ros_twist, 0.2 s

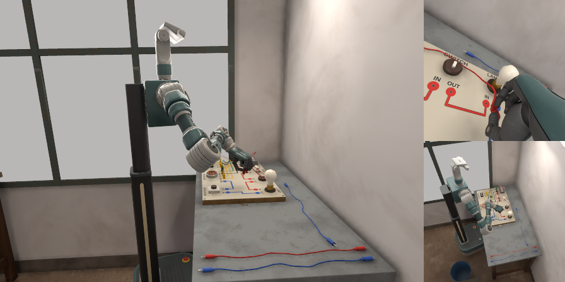R 390 -196 907, 6 -3 -100, 88 -48 7, 1, tips 17 35 106, 18 58 108, 7 45 62, -10 42 56, -22 41 51. Base. Camera -75 -1246 1323, 27 94 -22, 96 -28 -2

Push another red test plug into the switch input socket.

twist: {linear: {x: 0.080, y: 0.094, z: 0.052}, angular: {x: 0.74, y: -0.77, z: -0.58}}
gripper: {position: 0.000}
thumb: {thumb_x: 0.000, thumb_y: 0.000, thumb_z: 0.000}
index: {index_x: 0.000, index_y: 0.000, index_z: 0.000}
middle: {middle_x: 0.000, middle_y: 0.000, middle_z: 0.000}
ring: {ring_x: 0.000, ring_y: 0.000, ring_z: 0.000}
little: {little_x: 0.000, little_y: 0.000, little_z: 0.000}
cmd_vel: {linear: {x: 0.000, y: 0.000}, angular: {z: 0.00}}
